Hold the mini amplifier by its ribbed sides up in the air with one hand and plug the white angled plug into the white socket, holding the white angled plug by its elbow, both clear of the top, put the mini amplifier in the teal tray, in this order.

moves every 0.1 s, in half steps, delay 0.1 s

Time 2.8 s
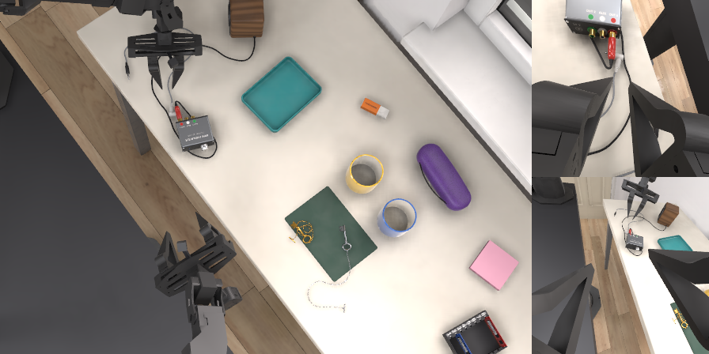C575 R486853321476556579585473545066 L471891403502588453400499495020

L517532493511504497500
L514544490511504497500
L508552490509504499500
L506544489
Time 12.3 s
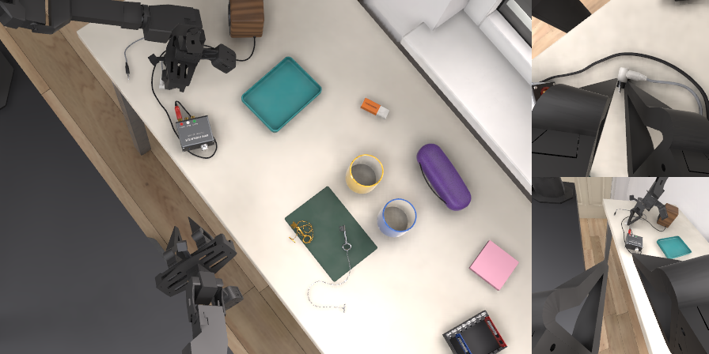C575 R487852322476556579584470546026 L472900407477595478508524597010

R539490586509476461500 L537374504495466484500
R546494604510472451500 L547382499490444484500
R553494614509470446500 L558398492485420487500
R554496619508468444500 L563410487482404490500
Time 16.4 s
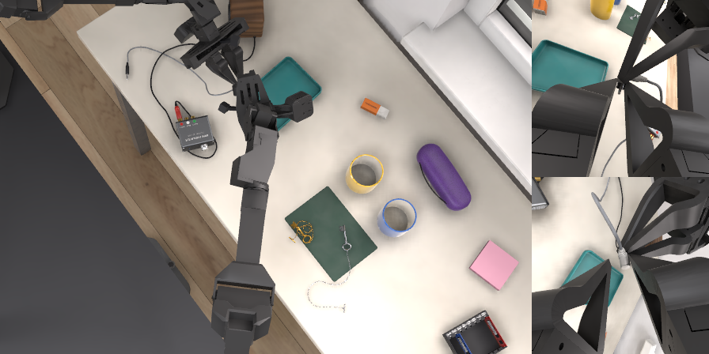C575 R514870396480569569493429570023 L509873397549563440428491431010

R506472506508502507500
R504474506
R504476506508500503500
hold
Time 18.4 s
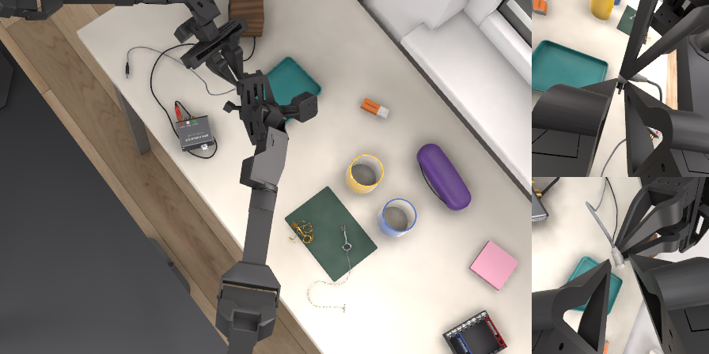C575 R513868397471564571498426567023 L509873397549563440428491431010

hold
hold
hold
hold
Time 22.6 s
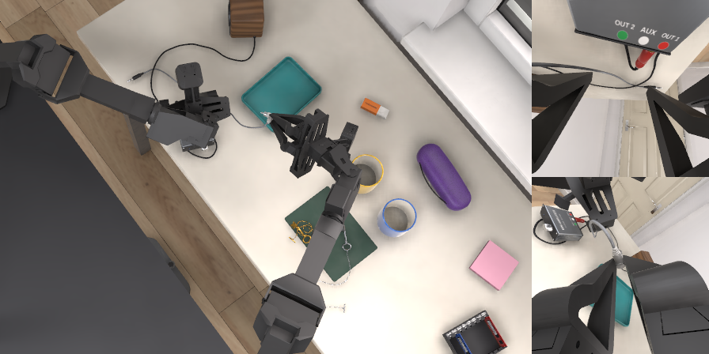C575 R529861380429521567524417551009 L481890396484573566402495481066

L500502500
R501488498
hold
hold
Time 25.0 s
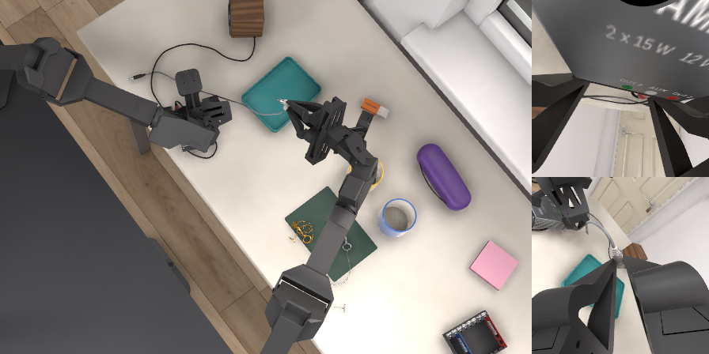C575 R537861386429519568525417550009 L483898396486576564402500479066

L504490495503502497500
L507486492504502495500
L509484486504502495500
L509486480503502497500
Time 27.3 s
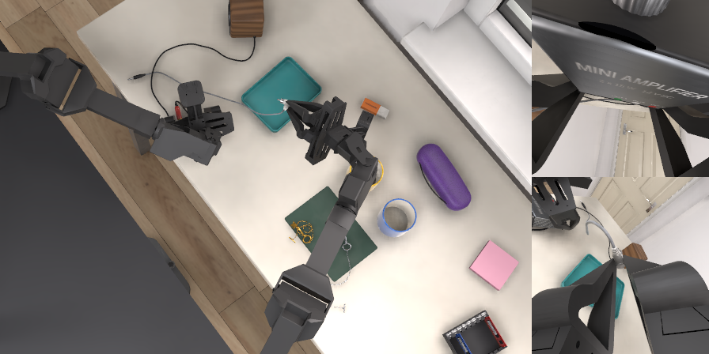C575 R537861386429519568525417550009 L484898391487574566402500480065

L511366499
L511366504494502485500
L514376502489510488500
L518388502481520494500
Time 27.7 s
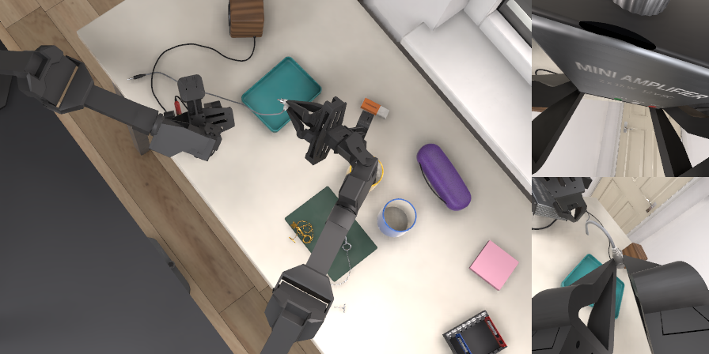C575 R537861386429519568525417550009 L484889390487574566402500480065

L521404501475534500500
L521418501470546507500
L523426499466552508500
L521430499466556508500
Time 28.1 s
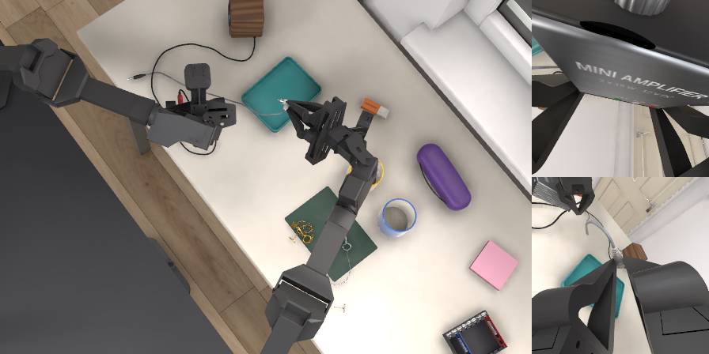C575 R537861386429519568525417550009 L486882390492579560400492496065

L523432499467558504500
L524430497466560501500
L524430497467560498500
L526428498470560496500
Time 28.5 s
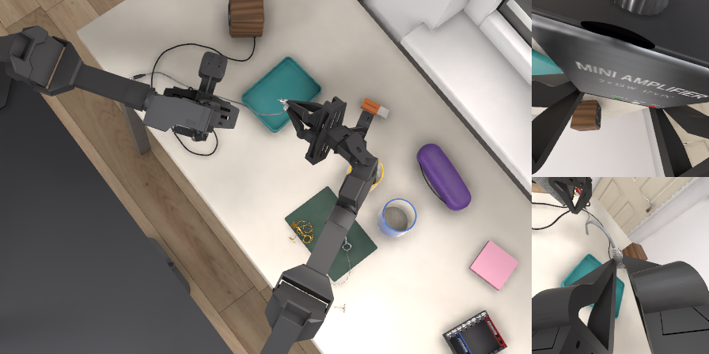C575 R537861386429519568525417550009 L489881390499588548406483530065

L526428498471560493500
L525428500472560489500
L525426500473562487500
L525426500474564483500
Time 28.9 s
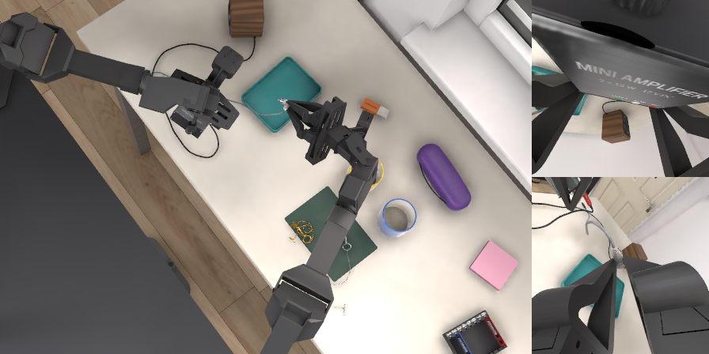C575 R537861386429519568525417550009 L492879389509594532422486561065

L526424498477564480500
L526424498479562474500
L528422499482562471500
L528420499483560467500
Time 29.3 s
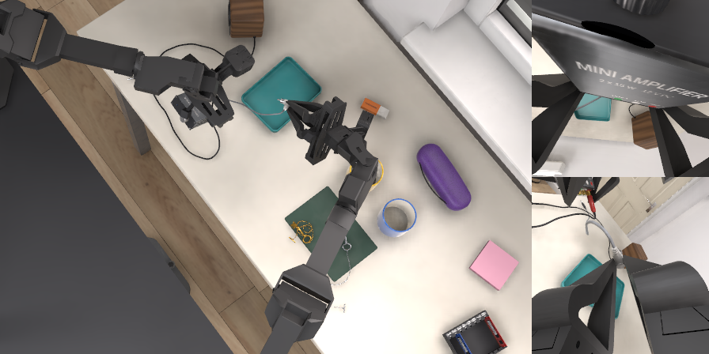C575 R537861386429519568525417550009 L496877389519597516449496586065

L528418497487560464500
L530418497490560459500
L530416497494560456500
R501476498 L530416499497558453500
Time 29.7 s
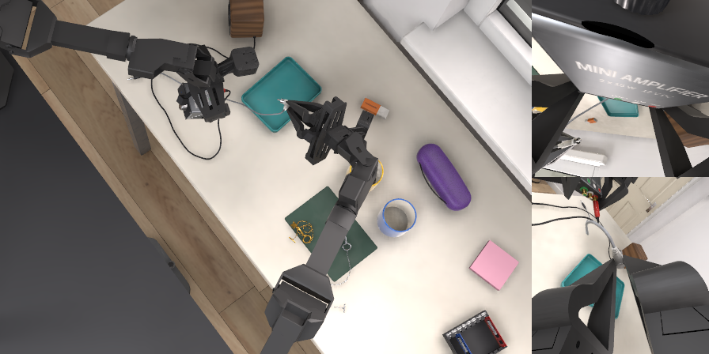C575 R537861386429519568525417550009 L500874388533594500481507598065

R494454498507500498500 L530414499500554448500
R489434494512500496500 L530414499504550444500
R484430491 L532414500508546444500
R477426486 L534416499510542444500
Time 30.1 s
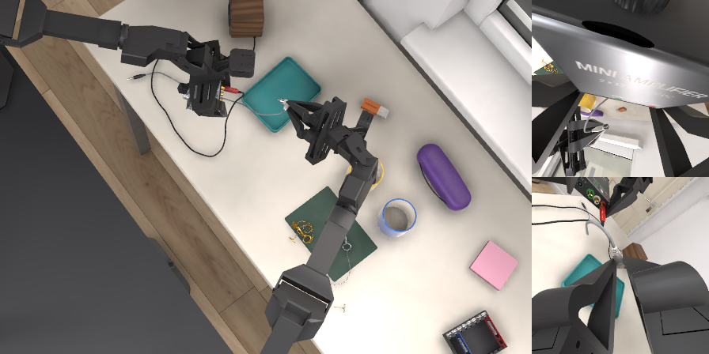C575 R537862386429519568525418551009 L505871387549586487515506599065

R470422477515500494500 L545434490512534451500
R463422471 L557452481509526461500
R463428467513498494500 L565462475
R464430467 L572476473503508484500
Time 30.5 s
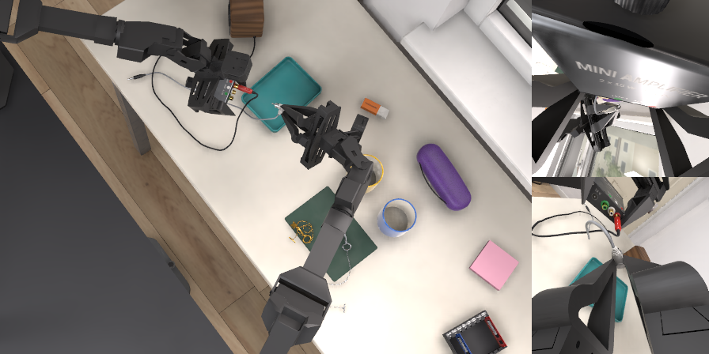C575 R534862384429519567525417550009 L511867386563575480536494593065

R471430472 L563482474
R478432478 L549480480
hold
L518476491
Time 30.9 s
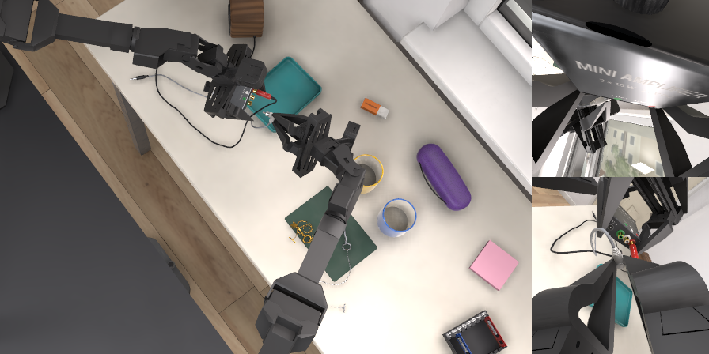C575 R529861379428520567524417550009 L520867383565573480539491592065

R493436496
hold
hold
R498452506514502496500
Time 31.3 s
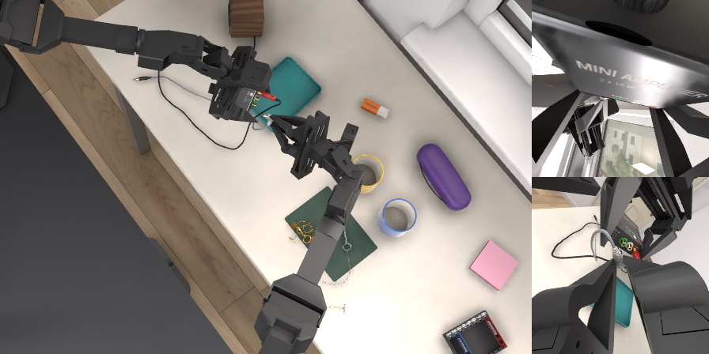C575 R529861379428520567524417550009 L521868383565573480539491592065

R501466515513504498500
R506470527517508499500
R507474536518512502500
R505482537518512504500
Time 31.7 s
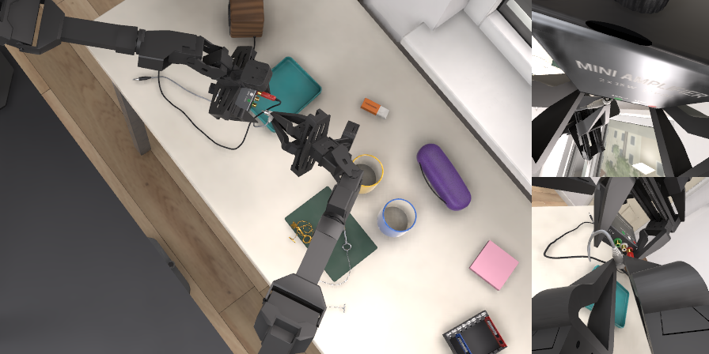C575 R529859381430517569525415546009 L522868383565573480539491592065

R498482533
R494480525512506502500
R492480518
hold
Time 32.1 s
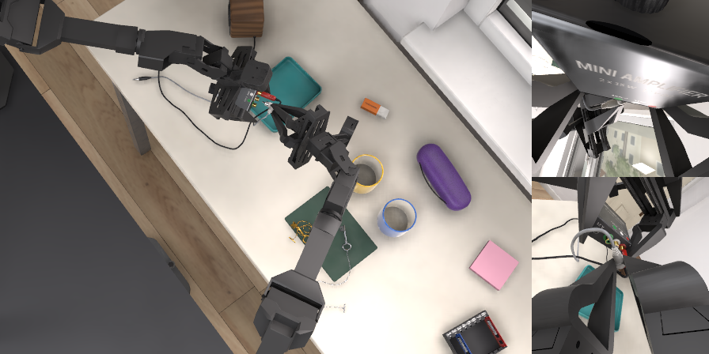C575 R529860385433513573528413541009 L522868383565573480539491592065

hold
R498480506
hold
hold
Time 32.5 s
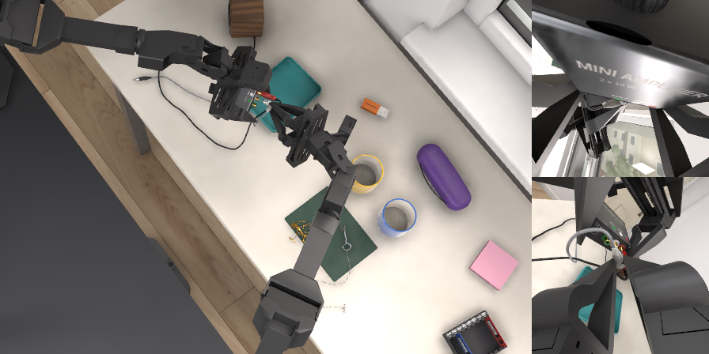C575 R529860386433512573529413540009 L522868383565573480539491592065

R498484506503500499500
R498486506501500498500
R496488505
R496488505501502496500
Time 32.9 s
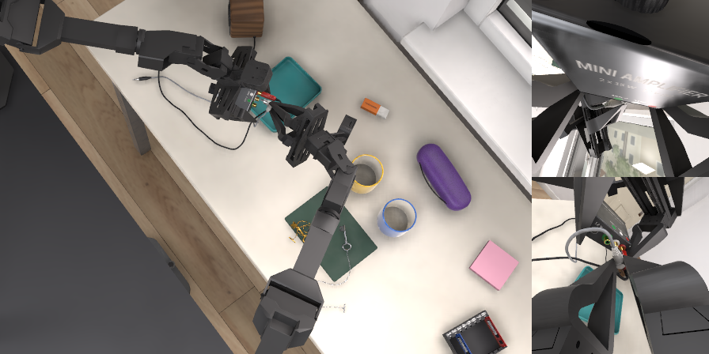C575 R529860386433513573529413541009 L522868383566573480539491592065

hold
hold
R497484501503500499500
hold
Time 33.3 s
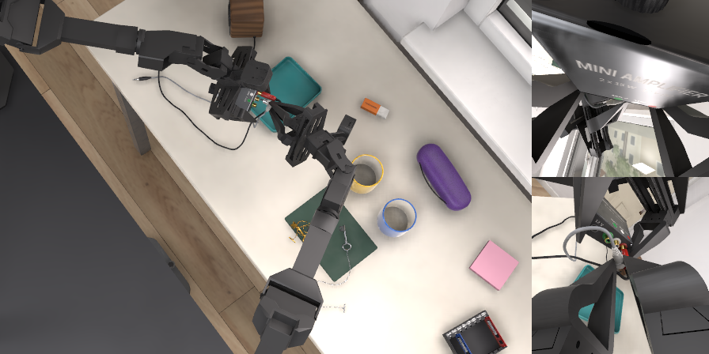C575 R529861386434514573528413541009 L522868383566573480539491592065

hold
R498482499
R499482497503498499500
R492482497 L504474495
R488482498503496499500 L504476493
R485480499
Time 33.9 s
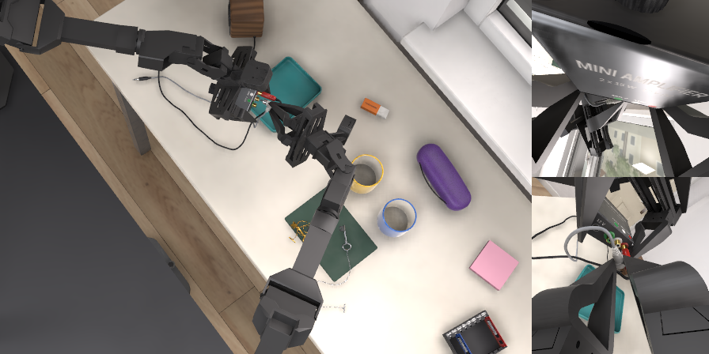C575 R528861386433514573528414542009 L522868382566573480539491592065

R485480501
R485480501
L504474493
L504474493499502496500
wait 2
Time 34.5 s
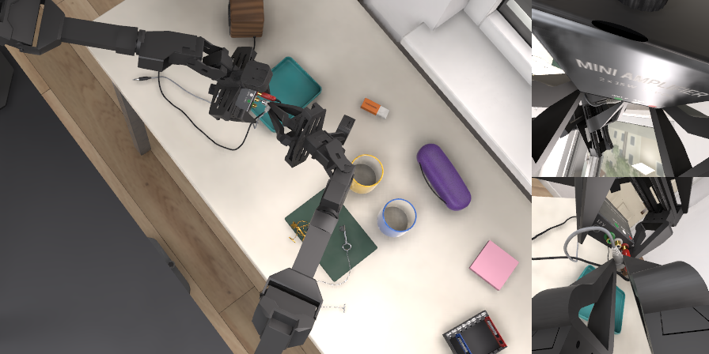C575 R528862386433515573527414543009 L521868382565573480539491592065

R484476503504496501500
hold
R484474503506496502500
R484474503
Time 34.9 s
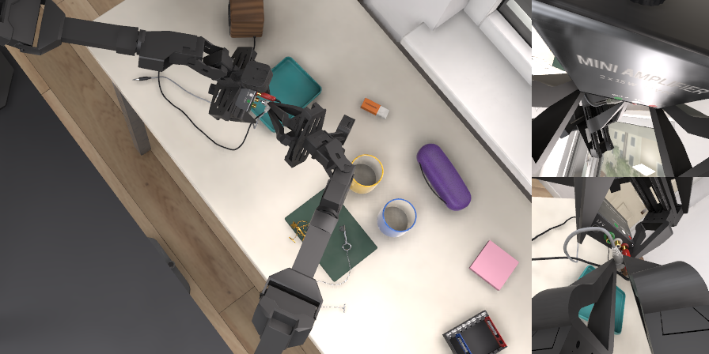C575 R528861386433515573528414543009 L521868382565573480539491592065

R484474503506498502500
R484474503
hold
hold
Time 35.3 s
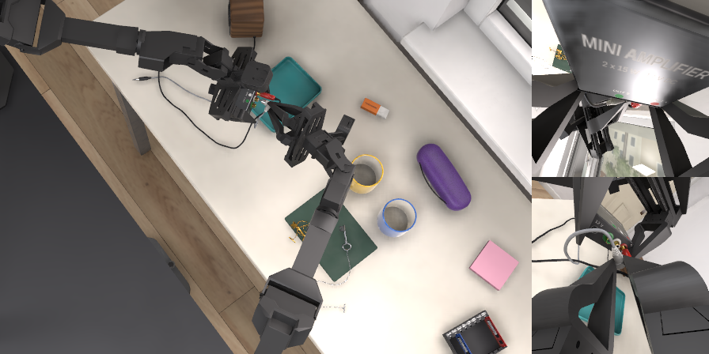C575 R528861386433514573528414543009 L521868382565573480539491592065

hold
hold
hold
hold
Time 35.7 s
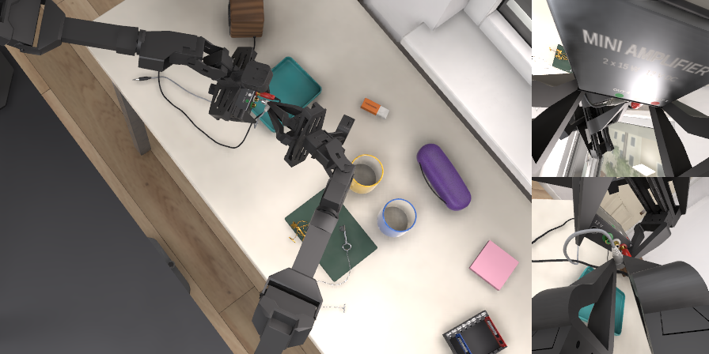C575 R528861386433514573529414543009 L521868382565573480539491592064

hold
hold
hold
hold
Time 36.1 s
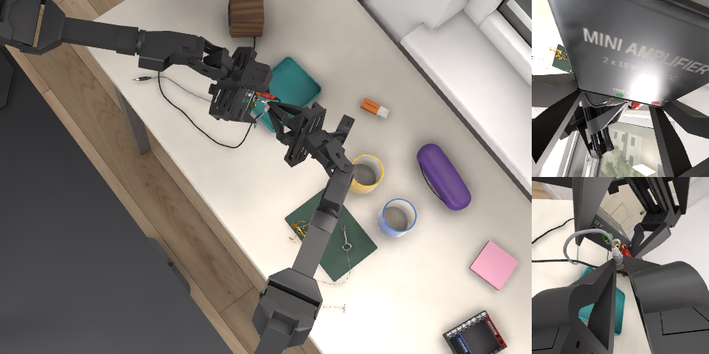C575 R528861386433514573529414543009 L521868382565573480539491592064

hold
hold
hold
hold
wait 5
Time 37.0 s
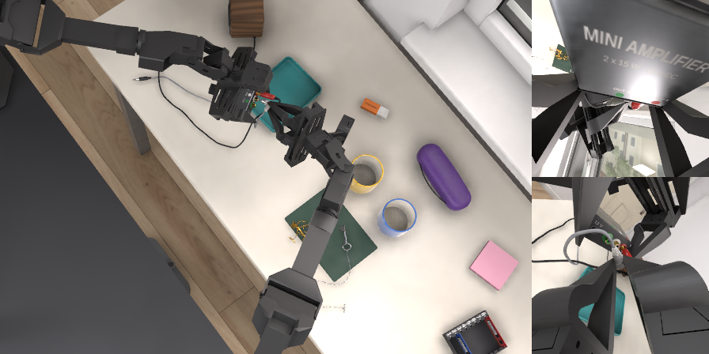C575 R528861386433514573529414543009 L521868382565573480539491592064

hold
hold
hold
hold
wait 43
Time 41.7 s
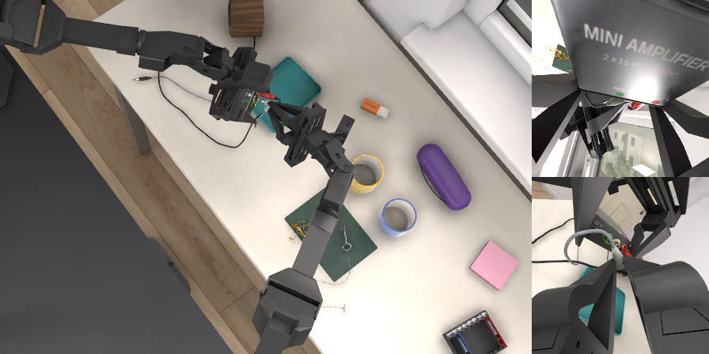C575 R528861386433514573529414543009 L522868382565573480539491592064

hold
hold
hold
hold
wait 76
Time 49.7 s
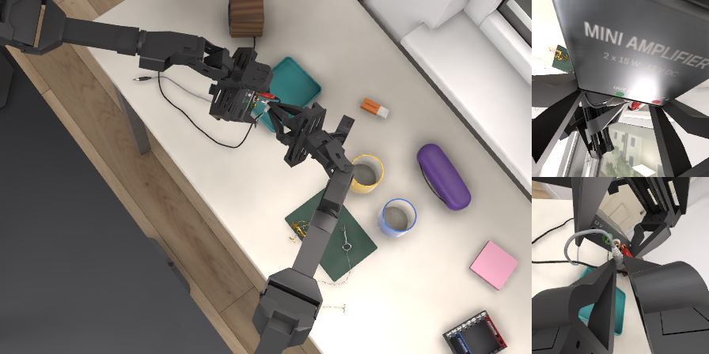C575 R528861386433514573529414543009 L522868382565574480539491592064

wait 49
R502474501506500500500
R516474497507502498500 L502470494
R520474496 L501482496497500495500
L498496499499500497500
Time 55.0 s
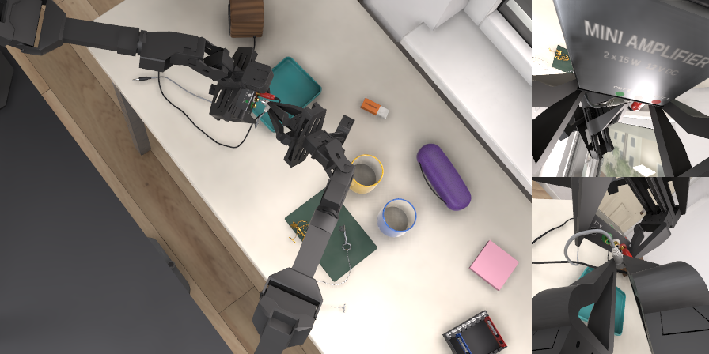C575 R528861386433514573529414543009 L522868382564574480539491591064

R513474498504502499500 L496516501
L493532502499500497500
L489550503497500497500
L484560505
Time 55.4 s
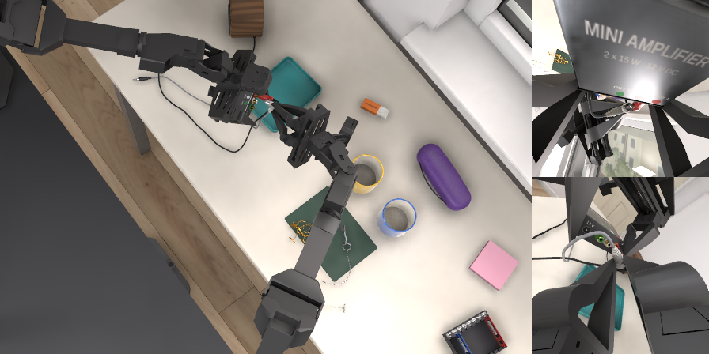C575 R530861386434513574530414542009 L521872382564574479540491591064

L479564506
L475562505
L475554505497500495500
L476544503496500494500
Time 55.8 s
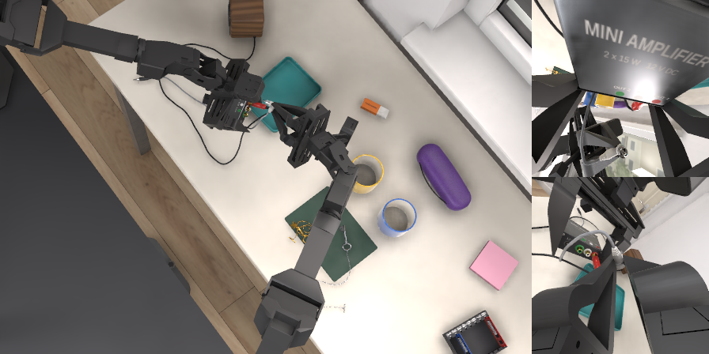C575 R530861386434513574530414542009 L517885382564574479540492591064

L479532501
L482524503
L484516503
L486512504
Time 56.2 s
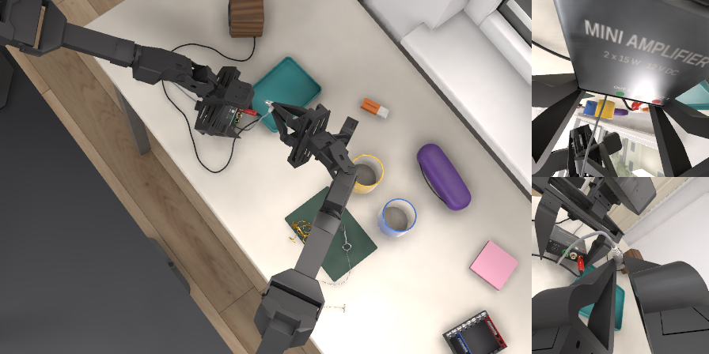C575 R530861386434513574530414542009 L513894382563574477541493591064

L486508504
L491504503
L495496503
hold
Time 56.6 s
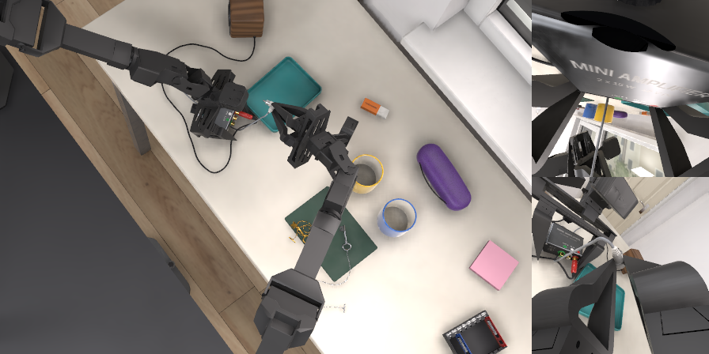C575 R530861386434514574530414542009 L511898383565573477540493591064

hold
L506452502498500493500
L516414501498500487500
L520392502
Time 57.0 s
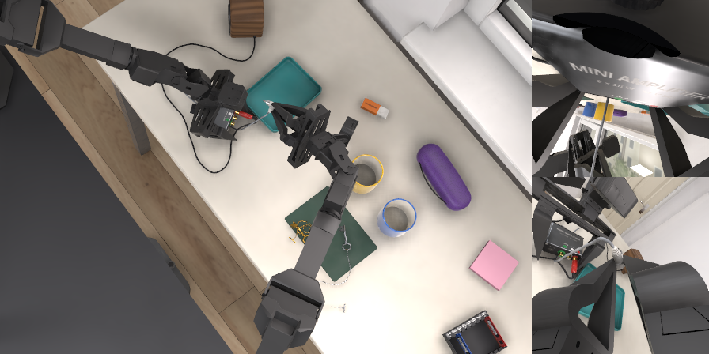C575 R530861386434514574530414542009 L511898383565572477540493592064

L524376504
L528360509497498482500
L531354514498500480500
L534348518
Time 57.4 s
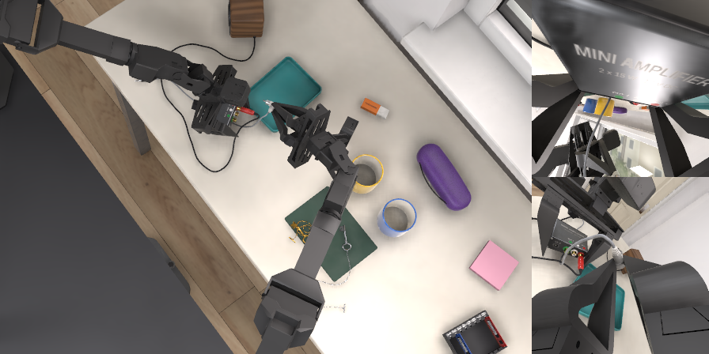C575 R530861386434514574530414542009 L512891383565572477540494592064

L537348521
L537368521500500487500
L537394521501500490500
L534404511501500492500
